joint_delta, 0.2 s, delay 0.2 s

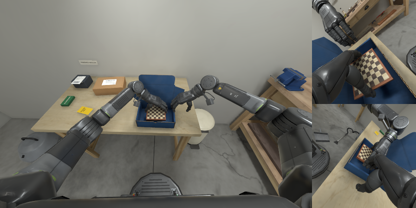R joints 67 47 -73 91 -78 65 129, 465 -161 984, 0 0 -100, 6 100 0, 64, tips 15 7 124, 21 86 125, 4 86 125, -13 87 121, -28 89 109. L joints 54 13 -52 68 79 -75 -56, 498 -11 928, -1 -4 -100, 7 100 -5, 96, tips 16 21 119, 21 -114 119, 4 -113 124, -13 -112 118, -27 -103 103. Torso joints 389. Base. Head -1 48. Camera 72 -3 1480, 67 -1 -74, -2 -100 0

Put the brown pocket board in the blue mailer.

R500500500500500500500499t500500500i500499500m500500500r500499500l500500500 L467485496445492541437500t496482504i500515505m502520503r501510503l500498498 B500500500
